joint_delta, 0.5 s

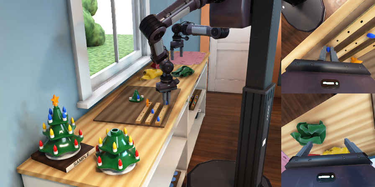R joints 29 6 14 63 -35 -93 20, 582 -310 165, 0 0 -100, 0 100 0, 110. L joints 45 50 -98 99 -48 -33 105, 314 214 41, 0 0 -100, 39 92 0, 12. Torso joints 890. Base. Camera -494 1368 626, 61 -71 -35, -77 -64 -4

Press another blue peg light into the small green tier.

L506510508519482498512488 B500500500
